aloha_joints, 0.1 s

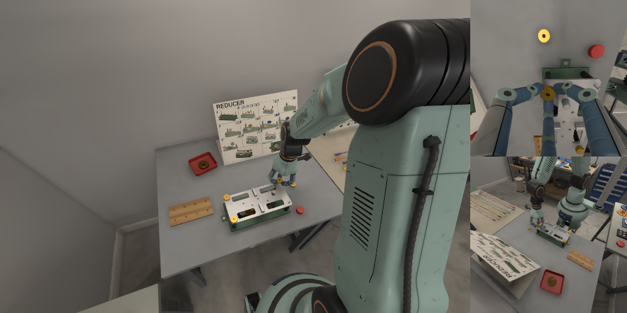R joints 7 24 119 1 32 -165, 415 -49 99, 0 0 -100, -92 39 0, 19, tips 0 -19 146, 15 8 146, -15 8 146. Torso joints 316. Base. Camera 46 197 715, 65 -11 -76, -17 -99 0
[0.118, 0.422, 2.084, 0.020, 0.557, -2.877, 0.13, 0.000, -0.019, 0.146, 0.015, 0.008, 0.146, -0.015, 0.008, 0.146, 0.316, 0.000, 0.000, 0.000]

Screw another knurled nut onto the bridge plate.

[0.118, 0.432, 2.084, 0.021, 0.548, -2.877, 0.03, 0.000, -0.005, 0.140, 0.002, -0.002, 0.138, -0.001, -0.001, 0.138, 0.316, 0.000, 0.000, 0.000]
